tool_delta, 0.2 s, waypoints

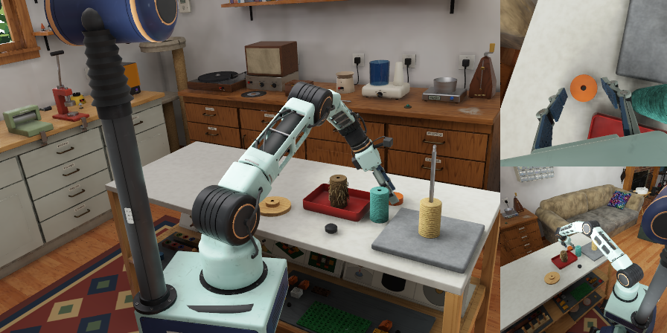R 398 690 1345, 49 87 -8, -16 0 -99, 79. Base. Camera 726, -4 38 92, 100 9 0

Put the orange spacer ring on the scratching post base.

R500500508501500500489 B500500500
